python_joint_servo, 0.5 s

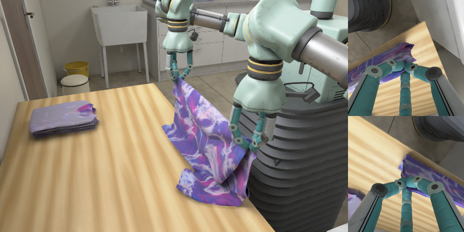R joints 101 38 -78 116 -120 129 125, 415 -153 185, 0 0 -100, 0 100 0, 0, tips 0 -4 147, 7 3 145, -9 7 146. L joints 98 52 -73 117 -128 138 105, 413 256 185, 0 0 -100, 0 100 0, 3, tips 0 5 146, 10 -7 146, -10 -7 146. Torso joints 263. Base. Camera 731 632 509, -31 -82 -49, -93 36 0
right.servo_j([1.761, 0.657, -1.357, 2.027, -2.094, 2.243, 2.185])
right.gripper.move(0.000)
right.move_thumb(0.000, -0.004, 0.147)
right.move_index(0.007, 0.003, 0.145)
right.move_middle(-0.009, 0.007, 0.146)
left.servo_j([1.706, 0.909, -1.278, 2.040, -2.226, 2.412, 1.836])
left.gripper.move(0.003)
left.move_thumb(0.000, 0.005, 0.146)
left.move_index(0.010, -0.007, 0.146)
left.move_middle(-0.010, -0.007, 0.146)
torso.move(0.263)
base.move(0.000, 0.000, 0.000)

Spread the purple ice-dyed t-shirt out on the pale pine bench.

right.servo_j([1.766, 0.660, -1.351, 2.037, -2.086, 2.250, 2.191])
right.gripper.move(0.022)
right.move_thumb(0.000, 0.019, 0.132)
right.move_index(-0.017, -0.010, 0.127)
right.move_middle(0.017, -0.009, 0.126)
left.servo_j([1.709, 0.913, -1.274, 2.049, -2.220, 2.418, 1.840])
left.gripper.move(0.020)
left.move_thumb(0.000, -0.017, 0.132)
left.move_index(-0.016, 0.009, 0.127)
left.move_middle(0.017, 0.009, 0.126)
